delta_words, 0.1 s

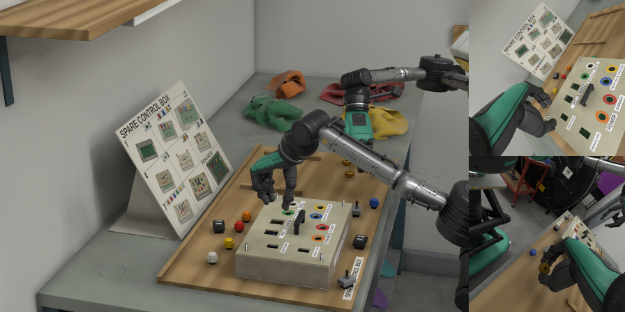R 314 794 1829, 1 100 1, -5 1 -100, 18, tips 15 28 124, 23 61 126, 6 62 125, -10 42 56, -22 42 51. L 76 714 1470, 1 100 0, 69 0 -73, 30, tips 15 -24 124, 23 -69 126, 7 -69 125, -10 -40 66, -22 -39 59. Base. Camera 898, -1 38 92, 100 2 0

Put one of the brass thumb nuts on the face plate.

R left 22 up 8 near 53 ccw 11 tipleft 1 close 15t502511497i499494498m500495498r500501499l500500500 L right 0 tipaway 0 open 1t500499500i500501500m500500500r500500499l500500500 B500500500
